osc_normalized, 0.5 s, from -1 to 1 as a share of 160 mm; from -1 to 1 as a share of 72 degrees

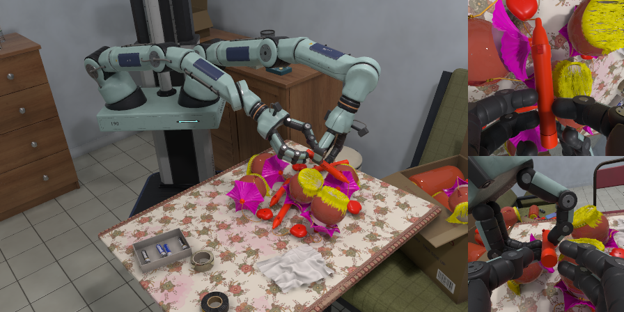R 616 594 883, 47 75 -46, 74 -62 -25, 33, tips 0 -28 177, 15 27 178, -15 27 178. L 644 630 856, 19 -42 -89, 86 -37 36, 14, tips 0 18 158, 15 -18 160, -15 -18 160. Camera 1801 545 1562, -86 -13 -50, -10 99 -8

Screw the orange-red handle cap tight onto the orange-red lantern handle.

[-0.001, -0.010, -0.011, -0.343, -0.535, 0.334, 0.58, 0.000, 0.000, 0.000, 0.000, 0.000, 0.000, 0.000, 0.000, 0.000, 0.000, 0.000, 0.000, 0.000, 0.000, 0.000, 1.00, 0.000, 0.000, 0.000, 0.000, 0.000, 0.000, 0.000, 0.000, 0.000]
